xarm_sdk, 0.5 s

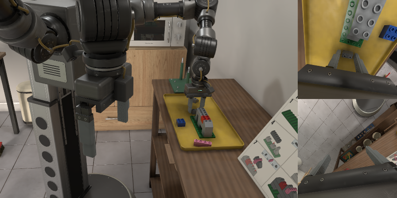R 429 -468 321, 0 0 -100, 0 100 0, 110. L 466 219 25, 0 0 -100, -85 -52 0, 42. Base. Camera 646 -823 603, -32 83 -46, 92 38 4
right.set_servo_cartesian([428.9, -468.3, 321.2, 179.9, 0.0, 180.0])
right.set_gripper_position(850)
left.set_servo_cartesian([466.1, 219.4, 25.1, 179.9, 0.1, -58.4])
left.set_gripper_position(321)
base.move(0.0, 0.0, 0.0)

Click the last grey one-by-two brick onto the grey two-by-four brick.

right.set_servo_cartesian([428.7, -468.2, 321.8, 180.0, 0.0, 180.0])
left.set_servo_cartesian([465.8, 219.5, 22.1, 179.9, 0.0, -58.4])
left.set_gripper_position(12)
